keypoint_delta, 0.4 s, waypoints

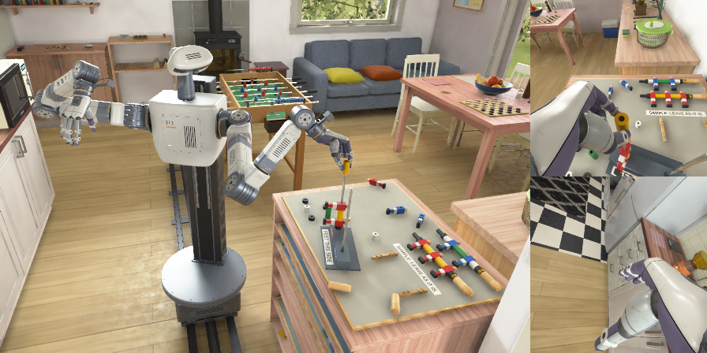R -630 576 1295, 0 100 0, -18 0 -98, 96, tips 15 -12 123, 21 106 124, 4 106 125, -13 107 122, -28 104 102. L 282 618 1178, 31 85 -42, -81 1 -58, 7, tips 15 -32 125, 15 -63 126, 7 -44 65, -10 -42 57, -21 -41 52. Base. Camera 932, 1 49 87, 100 -2 0

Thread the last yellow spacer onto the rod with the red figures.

R500500500 L504578503497500499488500489t501493498i501507498m500500500r500500500l500500500 B500500500
